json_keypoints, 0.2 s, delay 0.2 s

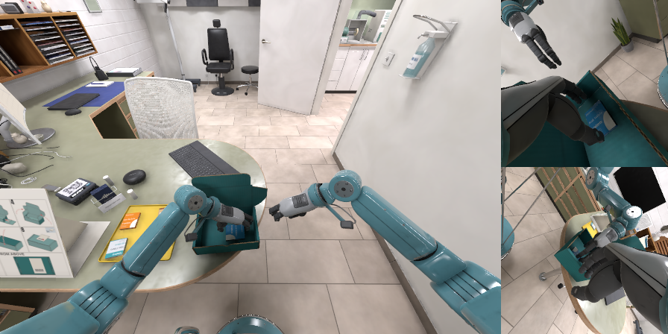R 431 -109 873, 23 10 -97, -13 99 7, 30, tips 15 24 124, 21 69 126, 4 69 125. L 421 61 807, 9 1 -100, -12 99 0, 75, tips 15 -2 125, 21 -91 125, 4 -92 125. Base. Camera 147 1 1375, 72 1 -70, 1 -100 0
{"right": {"points": [402.5, -120.5, 988.7, 433.9, -133.5, 870.9, 427.4, -83.7, 874.4], "thumb": [15.0, 23.9, 124.5], "index": [21.1, 69.2, 125.5], "middle": [3.7, 69.4, 125.3]}, "left": {"points": [410.4, 60.0, 926.2, 415.4, 108.1, 806.6, 426.5, 14.0, 806.8], "thumb": [15.4, -1.7, 124.5], "index": [21.3, -91.4, 125.3], "middle": [3.9, -91.7, 125.2]}, "base": [0.0, 0.0, 0.000]}

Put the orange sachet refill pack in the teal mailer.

{"right": {"points": [402.6, -120.2, 988.8, 434.0, -133.3, 871.0, 427.5, -83.4, 874.5], "thumb": [15.5, 23.8, 124.9], "index": [20.7, 68.9, 125.6], "middle": [3.7, 69.3, 125.3]}, "left": {"points": [373.9, 136.8, 972.8, 376.7, 188.6, 853.2, 391.3, 87.9, 853.2], "thumb": [15.4, 2.2, 124.5], "index": [21.3, -95.4, 125.3], "middle": [3.9, -95.8, 125.2]}, "base": [0.1, 0.0, 0.000]}
